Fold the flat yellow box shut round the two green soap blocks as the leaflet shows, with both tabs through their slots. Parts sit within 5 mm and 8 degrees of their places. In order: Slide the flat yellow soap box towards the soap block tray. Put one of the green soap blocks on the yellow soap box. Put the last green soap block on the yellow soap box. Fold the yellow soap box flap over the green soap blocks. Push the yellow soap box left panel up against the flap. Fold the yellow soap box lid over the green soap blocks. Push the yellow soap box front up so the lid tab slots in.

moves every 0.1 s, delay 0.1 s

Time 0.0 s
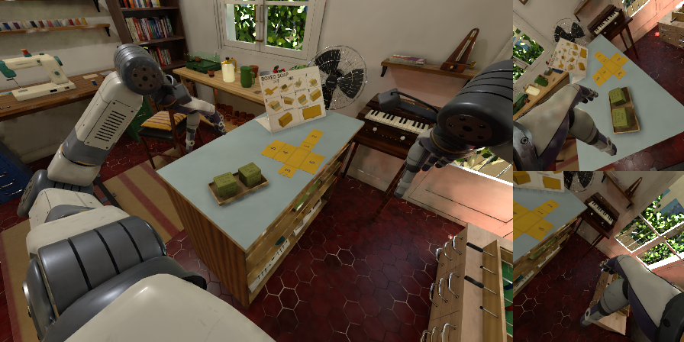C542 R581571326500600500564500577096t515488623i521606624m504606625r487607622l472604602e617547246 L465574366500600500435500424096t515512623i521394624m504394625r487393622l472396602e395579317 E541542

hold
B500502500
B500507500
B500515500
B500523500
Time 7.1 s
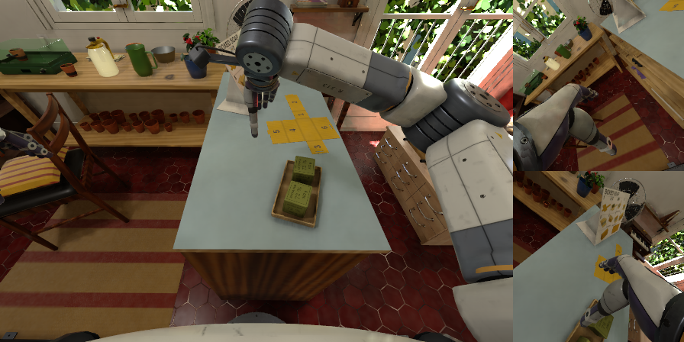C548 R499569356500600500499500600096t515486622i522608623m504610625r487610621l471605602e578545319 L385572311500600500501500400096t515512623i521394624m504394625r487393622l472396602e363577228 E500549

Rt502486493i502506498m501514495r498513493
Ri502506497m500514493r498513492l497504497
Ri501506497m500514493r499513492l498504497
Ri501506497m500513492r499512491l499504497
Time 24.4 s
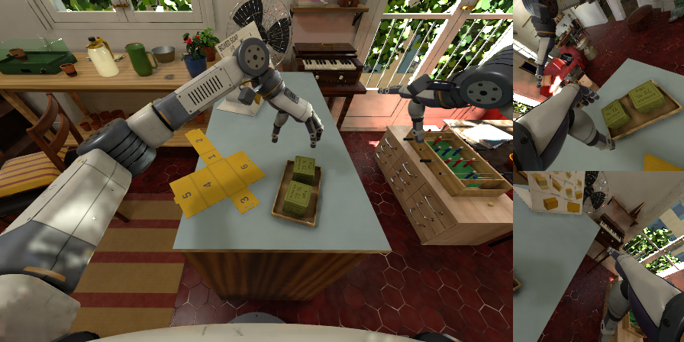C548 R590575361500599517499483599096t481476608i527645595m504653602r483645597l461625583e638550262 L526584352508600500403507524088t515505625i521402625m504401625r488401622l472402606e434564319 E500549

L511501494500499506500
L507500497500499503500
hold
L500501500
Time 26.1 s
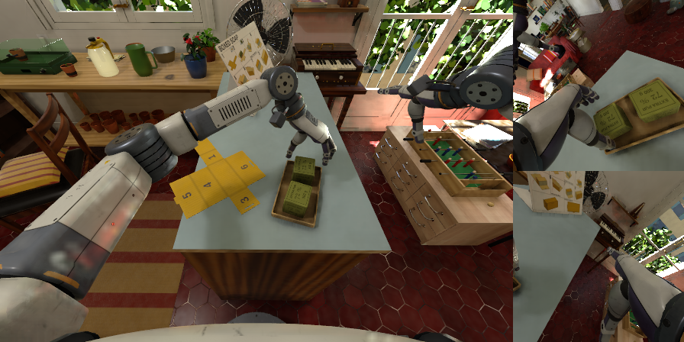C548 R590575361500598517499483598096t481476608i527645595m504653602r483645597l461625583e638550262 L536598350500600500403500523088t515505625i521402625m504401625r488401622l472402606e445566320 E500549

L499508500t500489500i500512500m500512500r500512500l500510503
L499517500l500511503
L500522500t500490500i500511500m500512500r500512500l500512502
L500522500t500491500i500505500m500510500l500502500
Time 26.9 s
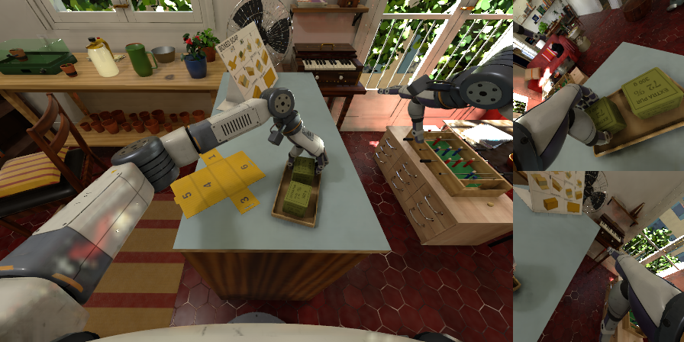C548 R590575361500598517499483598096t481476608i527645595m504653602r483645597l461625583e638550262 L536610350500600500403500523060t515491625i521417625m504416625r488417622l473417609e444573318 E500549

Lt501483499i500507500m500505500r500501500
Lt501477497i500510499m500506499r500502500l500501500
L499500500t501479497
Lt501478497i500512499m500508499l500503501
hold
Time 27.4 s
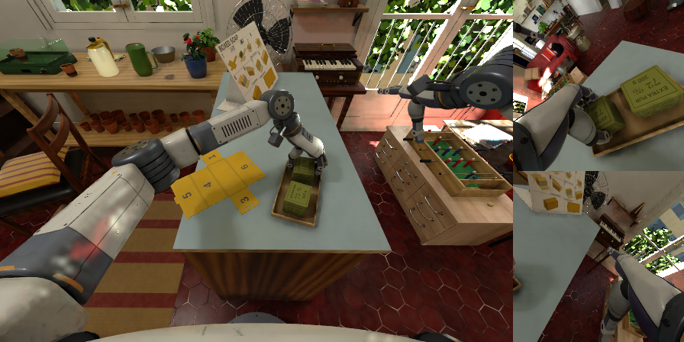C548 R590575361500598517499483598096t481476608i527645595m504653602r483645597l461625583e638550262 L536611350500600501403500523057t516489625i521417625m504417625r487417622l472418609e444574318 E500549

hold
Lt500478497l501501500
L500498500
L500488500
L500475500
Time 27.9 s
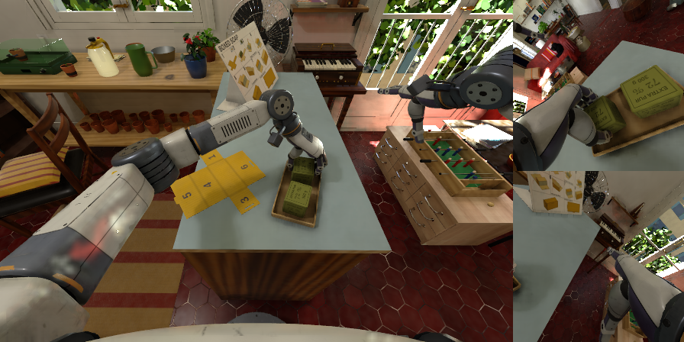C548 R590575361500598517499483598096t481476608i527645595m504653602r483645597l461625583e638550262 L536610350500600500403500523057t516489625i521418625m504418625r487418622l473419609e444574318 E500549

L501463500e501478505
L499459499500499500500e499475505
L490460499500496500500
L479467498500492500500t499479497
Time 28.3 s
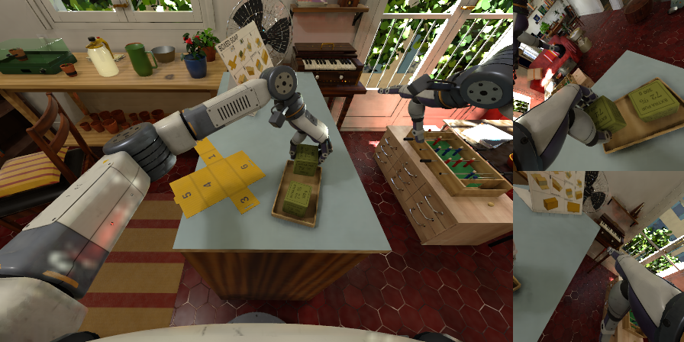C548 R590575361500598517499483598096t481476608i527645595m504653602r483645597l461625583e638550262 L535596350500600500402500522057t516489625i521418625m504418625r487418622l473419609e444566320 E500549

L466480497500486500500
L459493497499483500500
L455499497499481500500
L455499496500481500500e449500487
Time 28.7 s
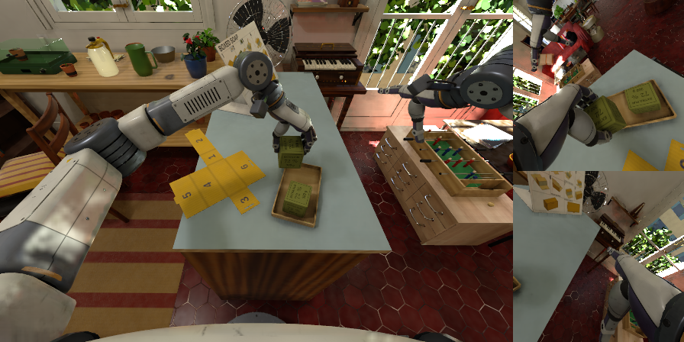C548 R590575361500598517499483598096t481476608i527645595m504653602r483645597l461625583e638550262 L521589349500600500400500501057t516490625i521418625m504418625r487418622l473419609e429563319 E500549

L455499495500481500500e450498484
L456499496500482500500e454497482
L455499496500482500500t498478497
L455499496500481500500
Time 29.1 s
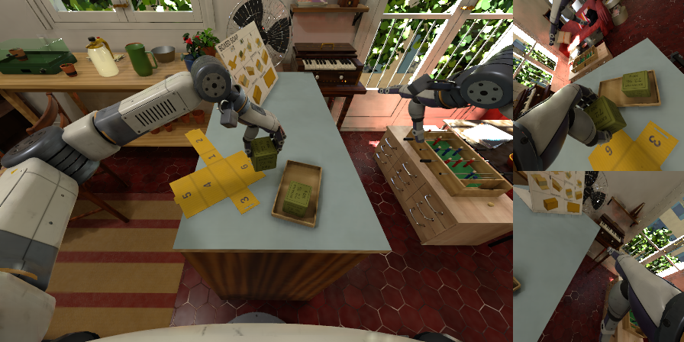C548 R590575361500598517499483598096t481476608i527645595m504653602r483645597l461625583e638550262 L502589347500600500404500473057t516490625i521418625m504418625r487418622l473419609e408563312 E500549

L456500496499481500500
L457504497499483501500
L468514497500487501500
L480524498500492501500
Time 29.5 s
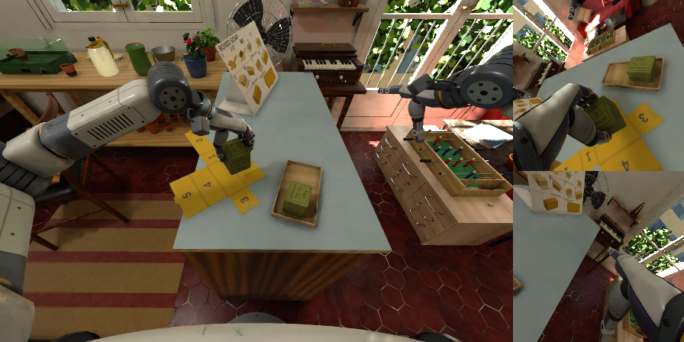C548 R590575361500598517499483598096t481476608i527645595m504653602r483645597l461625583e638550262 L484590346500600500414500449057t515490625i521418625m504418625r487418622l473419609e392563302 E500549

L491529499500496500500
L498529500
L501527500t499479497i499510499
L500522500
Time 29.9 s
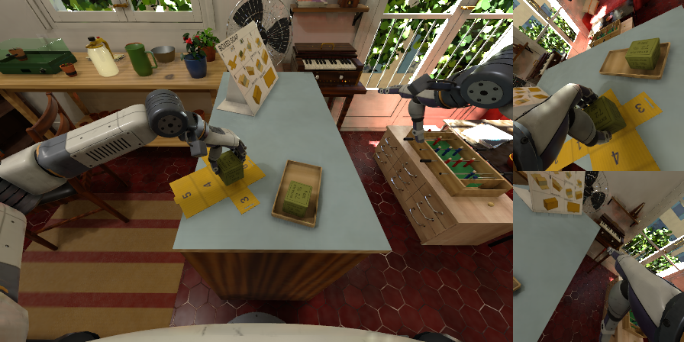C548 R590575361500599517499483598096t481476608i527645595m504653602r483645597l461625583e638550262 L480602345500600500417500445057t515490625i521418625m504418625r487418622l473419609e387568296 E500549

L500513500
hold
hold
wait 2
L501504499
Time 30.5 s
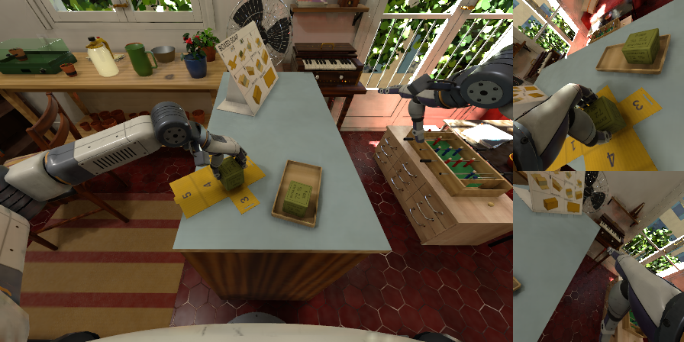C548 R590575361500598517499483598096t481476608i527645595m504653602r483645597l461625583e638550262 L480607345500600500417500445057t515490625i520418625m504418625r487418622l473419609e387571295 E500549

L502509499
L502510499
L501507500
L500503500
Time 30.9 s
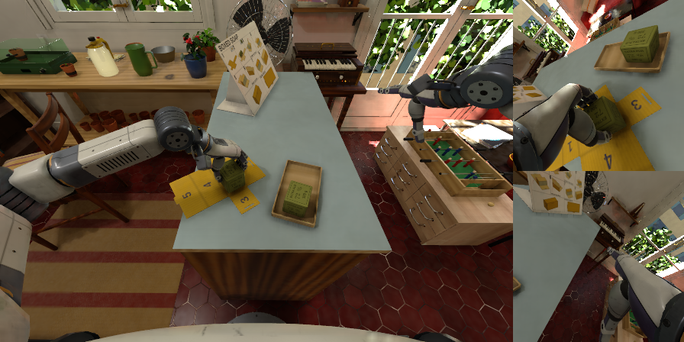C548 R590575361500598517499483598096t481476608i527645595m504653602r483645597l461625583e638550262 L481610345500600500417500445057t515490625i520418625m504418625r487418622l473419609e387573295 E500549

L500501500
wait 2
Lt499489499i500505499m500504499r500501500l500501500
Lt500499500i500500501m500501500r500500501l500500501
Lt500502500i500498500m500498500r500498500l500498500
Lt500504500i500496500m500496500r500496500l500496500
Lt500509500i500490500m500489500r500489499l501491499
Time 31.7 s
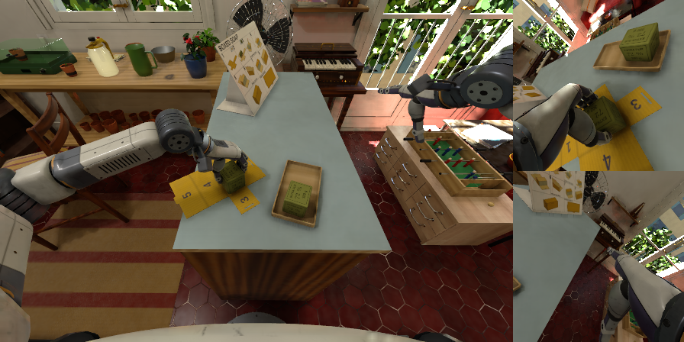C548 R590575361500598517499483598096t481476608i527645595m504653602r483645597l461625583e638550262 L481611345500600500417500445060t515492625i520417626m504417625r487417622l472418610e387573295 E500549

Lt500514500i500486500m500485500r500485499l501487497
Lt500510500m500489500
Ll499493497
hold
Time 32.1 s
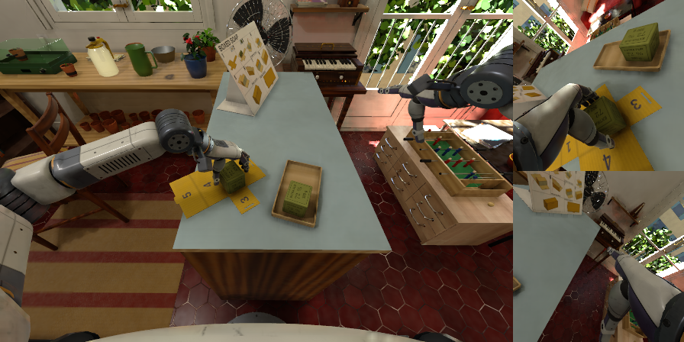C548 R590575361500598517499483598096t481476608i527645595m504653602r483645597l461625583e638550262 L481611345500600500417500445087t515505625i521403626m504403626r487402621l473405607e387573295 E500549

hold
L500494500
L500484500l500498499e500489503
L501474499
L502469499
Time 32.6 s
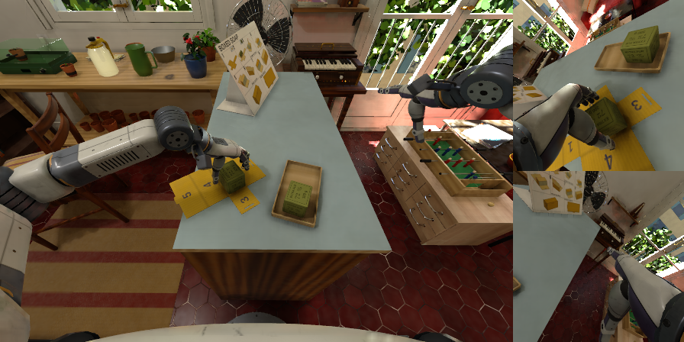C548 R590575361500598517499483598096t481476608i527645595m504653602r483645597l461625583e638550262 L481608345500600500417500445088t515505625i521402626m504402626r487401621l472403606e387571296 E500549

L508471496500505500500
L518478492500511501500
L526487489500515501500
L530494487500517500500
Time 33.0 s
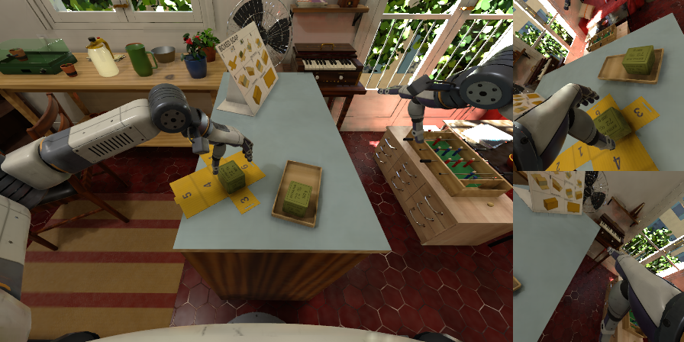C548 R590575361500598517499483598096t481476608i527645595m504653602r483645597l461625583e638550262 L484597343500600500413500451088t515505625i521402626m504402626r487401621l472402606e390567299 E500549

L530499487500518500500
L530500487500518500500
L530500487500518500500
L531500486499518500500
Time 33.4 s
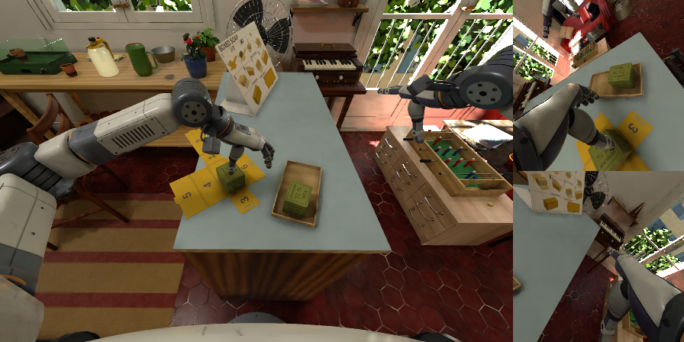C548 R590575361500598517499483598096t481476608i527645595m504653602r483645597l461625583e638550262 L497596338499600501403500475088t515505625i521402626m504402626r487401621l472402606e399567306 E500549

L530500486499517500500
L530500486500517499500e527499513
L531500487500518499500
L531500487500518500500
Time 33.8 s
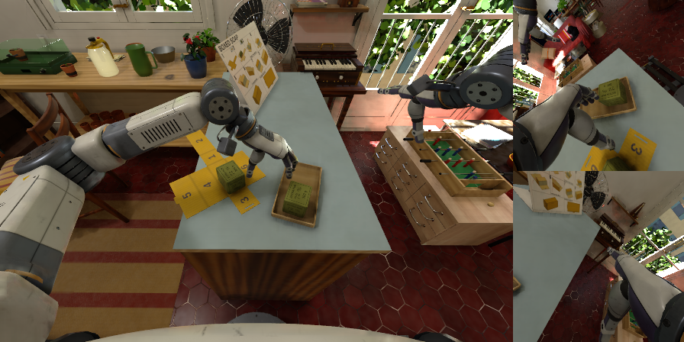C548 R590575361500599517499483598096t481476608i527645595m504653602r483645597l461625583e638550262 L510596332500600500400500501088t515505625i521402626m504402626r487401621l473402606e410568312 E500549

L530500487500517500500
L527500488500516500500
L524502489500514500500
L518506492500510500500
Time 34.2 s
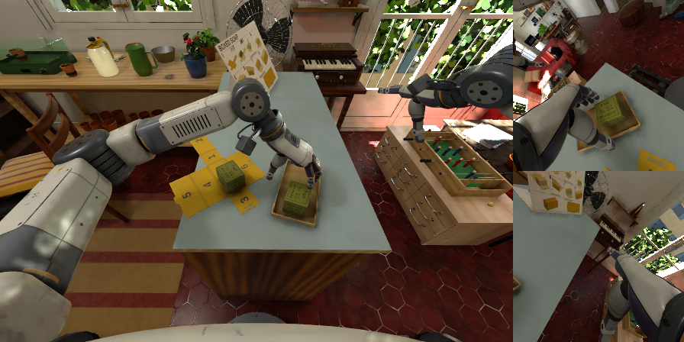C548 R590575361500598517499483598096t481476608i527645595m504653602r483645597l461625583e638550262 L523595327500600500403500526088t515505625i521402626m504402626r487401621l473402606e424568317 E500549

L511507495500507499500
L504504498
hold
hold
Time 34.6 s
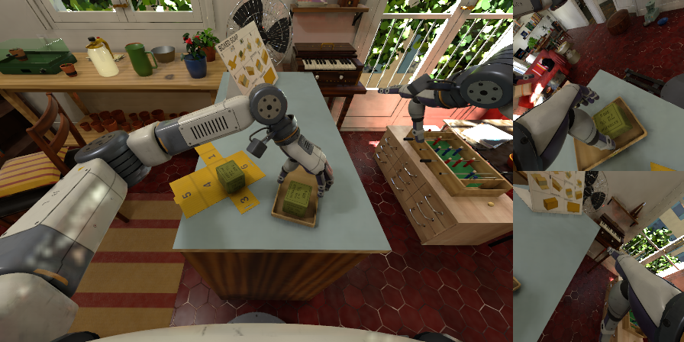C548 R590575361500598517499483598096t481476608i527645595m504653602r483645597l461625583e638550262 L528598324500600500407500537088t515505625i521402626m504402626r487401621l473402606e430569318 E500549

hold
L500508500t500489500i500511500m500511500r500513500l500511503
L500517500
L500522500t500491500i501510500m500512500r500513500l500512502
